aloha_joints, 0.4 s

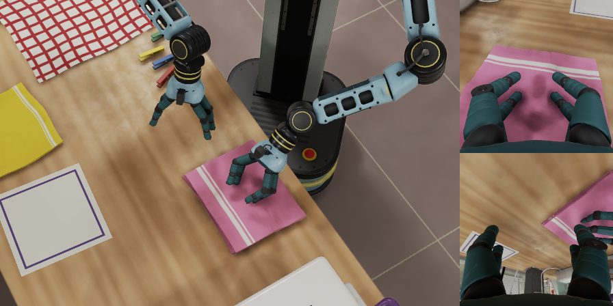R joints 118 42 -125 106 -92 61 154, 538 -184 129, 34 -1 -94, 3 100 0, 112, tips 19 -66 131, 19 66 131, -19 66 131, -19 -66 131. L joints 75 25 -101 85 -150 32 -29, 621 -14 30, 66 -44 -61, -56 -83 0, 47, tips 19 32 131, 19 -32 131, -19 -32 131, -19 32 131. Torso joints 671. Camera 1435 113 1653, -48 -10 -87, -24 97 2
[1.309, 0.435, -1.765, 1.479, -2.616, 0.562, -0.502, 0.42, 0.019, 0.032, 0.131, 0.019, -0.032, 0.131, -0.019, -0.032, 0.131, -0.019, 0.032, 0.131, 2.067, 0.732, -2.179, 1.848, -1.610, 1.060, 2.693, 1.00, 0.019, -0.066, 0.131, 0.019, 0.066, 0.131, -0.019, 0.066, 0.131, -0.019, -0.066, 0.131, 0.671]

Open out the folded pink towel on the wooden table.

[1.365, 0.418, -1.778, 1.482, -2.508, 0.581, -0.554, 0.15, 0.019, 0.016, 0.131, 0.019, -0.016, 0.131, -0.019, -0.016, 0.131, -0.019, 0.016, 0.131, 2.067, 0.733, -2.180, 1.849, -1.612, 1.059, 2.695, 1.00, 0.019, -0.066, 0.131, 0.019, 0.066, 0.131, -0.019, 0.066, 0.131, -0.019, -0.066, 0.131, 0.672]
